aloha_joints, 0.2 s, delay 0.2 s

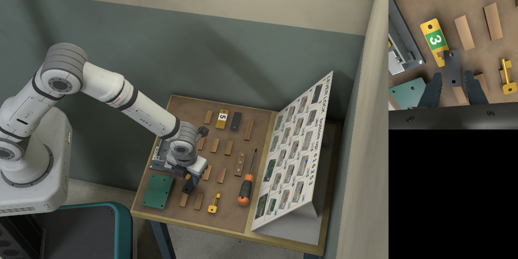R joints 10 34 110 0 37 -66, 557 -85 48, 0 0 -100, 83 -56 0, 34. Torso joints 516. Base. Camera 645 -918 1544, -4 56 -83, 100 -6 -8
[0.170, 0.590, 1.912, 0.003, 0.643, -1.152, 0.31, 0.516, 0.000, 0.000, 0.000]

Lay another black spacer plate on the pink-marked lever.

[0.186, 0.603, 1.923, 0.033, 0.619, -1.182, 0.31, 0.516, 0.000, 0.000, 0.000]
